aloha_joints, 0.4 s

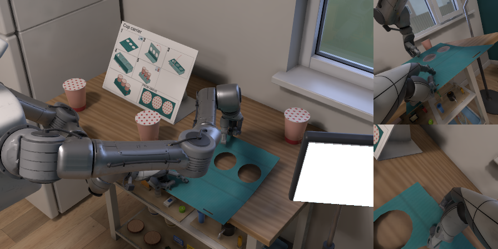R joints 66 39 -64 70 68 -65 22, 780 -209 41, -26 -10 -96, 89 36 -28, 18, tips 16 26 122, 17 75 123, 7 47 80, -11 43 71. L joints 49 7 -90 101 -8 -84 102, 488 -204 -19, 24 -24 -94, -95 16 -28, 0, tips 27 -86 101, 33 -126 127, 5 -44 70, -11 -41 63. Torso joints 691. Base. Camera -255 -1077 1108, 56 58 -59, 72 -70 0
[0.858, 0.119, -1.564, 1.755, -0.145, -1.468, 1.786, 0.00, 0.027, -0.086, 0.101, 0.033, -0.126, 0.127, 0.005, -0.044, 0.070, -0.011, -0.041, 0.063, 1.150, 0.687, -1.120, 1.228, 1.195, -1.143, 0.379, 0.18, 0.016, 0.026, 0.122, 0.017, 0.075, 0.123, 0.007, 0.047, 0.080, -0.011, 0.043, 0.071, 0.691, 0.000, 0.000, 0.000]

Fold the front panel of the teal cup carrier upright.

[0.857, 0.116, -1.559, 1.746, -0.114, -1.467, 1.777, 0.00, 0.027, -0.085, 0.103, 0.028, -0.109, 0.134, 0.006, -0.043, 0.069, -0.011, -0.041, 0.063, 1.152, 0.689, -1.118, 1.230, 1.197, -1.146, 0.378, 0.18, 0.016, 0.026, 0.122, 0.017, 0.074, 0.123, 0.007, 0.047, 0.080, -0.011, 0.044, 0.071, 0.691, 0.000, 0.000, 0.000]
